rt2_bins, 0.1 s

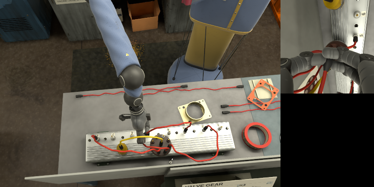R 958 -191 292, 28 25 -93, -91 -23 -34, 0, tips 0 -14 158, 15 0 156, -15 17 161. Base. Camera 1197 -87 1350, -38 -17 -91, -35 94 -3

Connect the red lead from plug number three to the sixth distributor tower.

0 133 135 121 138 133 130 255 128 130 127 128 127 127 128 127 127 128 128 128
